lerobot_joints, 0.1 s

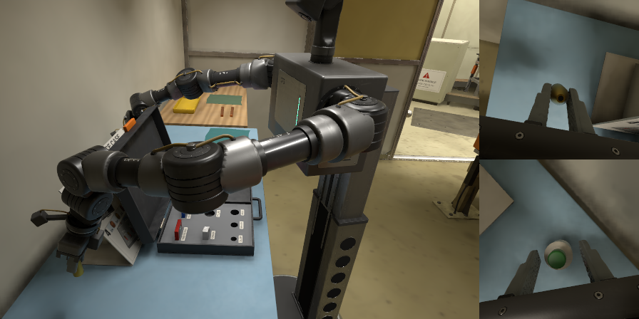R joints 79 32 -117 36 -42 30 63, 690 -429 40, 24 25 -94, 73 -68 0, 56. L joints 85 21 -96 58 -63 -8 114, 723 221 133, 33 -8 -94, -22 -98 0, 23. Torso joints 849. Base. Camera 458 786 697, -20 -86 -47, -98 21 3
{"right_j1.pos": 79.2, "right_j2.pos": 32.1, "right_j3.pos": -117.3, "right_j4.pos": 36.4, "right_j5.pos": -42.4, "right_j6.pos": 30.5, "right_j7.pos": 62.6, "right_grip.pos": 51, "left_j1.pos": 85.2, "left_j2.pos": 20.9, "left_j3.pos": -96.2, "left_j4.pos": 58.3, "left_j5.pos": -62.6, "left_j6.pos": -8.0, "left_j7.pos": 113.6, "left_grip.pos": 21, "t1.pos": 848.7, "forward.pos": 0.0, "left.pos": 0.0, "turn_left.pos": 0.0}

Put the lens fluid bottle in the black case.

{"right_j1.pos": 79.2, "right_j2.pos": 32.0, "right_j3.pos": -117.4, "right_j4.pos": 36.1, "right_j5.pos": -42.4, "right_j6.pos": 30.7, "right_j7.pos": 62.6, "right_grip.pos": 14, "left_j1.pos": 85.2, "left_j2.pos": 20.9, "left_j3.pos": -96.2, "left_j4.pos": 58.3, "left_j5.pos": -62.6, "left_j6.pos": -8.0, "left_j7.pos": 113.6, "left_grip.pos": 0, "t1.pos": 848.6, "forward.pos": 0.1, "left.pos": 0.0, "turn_left.pos": 0.0}
